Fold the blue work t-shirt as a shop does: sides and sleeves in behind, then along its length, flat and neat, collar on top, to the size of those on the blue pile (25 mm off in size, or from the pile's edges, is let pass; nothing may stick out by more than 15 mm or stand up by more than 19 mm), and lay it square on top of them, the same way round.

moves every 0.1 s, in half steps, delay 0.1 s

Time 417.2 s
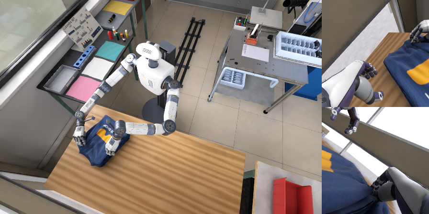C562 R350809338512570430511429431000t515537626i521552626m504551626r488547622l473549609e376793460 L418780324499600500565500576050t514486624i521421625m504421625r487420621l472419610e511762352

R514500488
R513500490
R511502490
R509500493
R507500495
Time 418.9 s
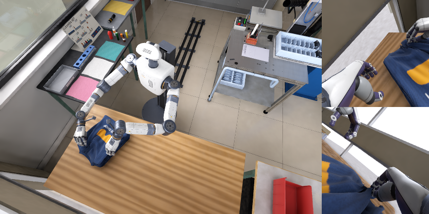C562 R355802336512571430513429430000t515537626i521552626m504551626r488547622l473549609e374790461 L418780324499600500565500576050t514486624i521421625m504421625r487420621l472419610e511762352

R496476513504494501500
R492476515504494501500
R491476518502494502500
R493478517502494500500
R493480517504494499500
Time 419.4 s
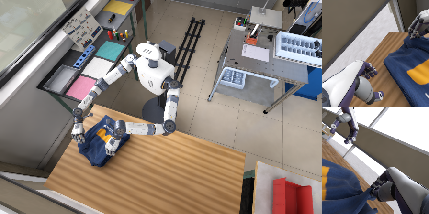C562 R353796340515573433517432429000t515537626i521552626m504551626r488547622l473549609e371786463 L418780324499600500565500576050t514486624i521421625m504421625r487420621l472419610e511762352

R492480515
R492484513502496502500
R494488513
R494490511502498500500
R495492509502498500500
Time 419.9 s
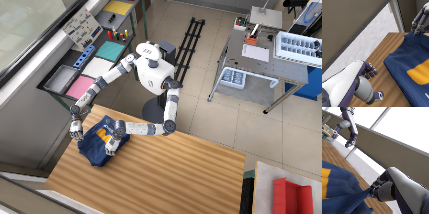C562 R352792344517574435519433428000t515537626i521552626m504551626r488547622l473549609e369783465 L418780324499600500565500576050t514486624i521421625m504421625r487420621l472419610e511762352

R497494505
R498496502
R498498502
hold
hold
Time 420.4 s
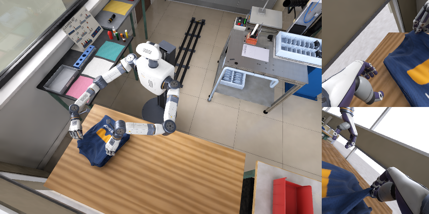C562 R351791345518575436520434428000t515537626i521552626m504551626r488547622l473549609e368782466 L418780324499600500565500576050t514486624i521421625m504421625r487420621l472419610e511762352

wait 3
R498502500
R494504501
R490506504498502500500
R488508504
R485512506498504500500
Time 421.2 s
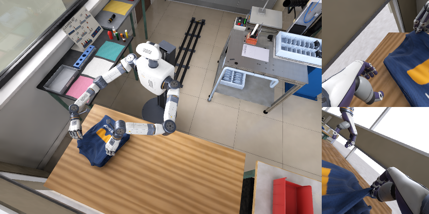C562 R350792345517574435520433428000t515537626i521552626m504551626r488547622l473549609e368783466 L418780324499600500565500576050t514486624i521421625m504421625r487420621l472419610e511762352

R483514505498504498500
R481516505498504498500
R481516505498504498500
R479520507496506501500
R479522505496506499500
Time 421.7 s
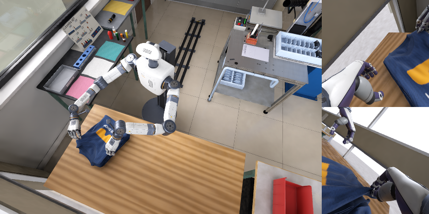C562 R345796347515573433516431429000t515537626i521552626m504551626r488547622l473549609e369785466 L418780324499600500565500576050t514486624i521421625m504421625r487420621l472419610e511762352

R481522505496506499500
R486522500496506499500
R490524500496508501500
R493524497
R497522496
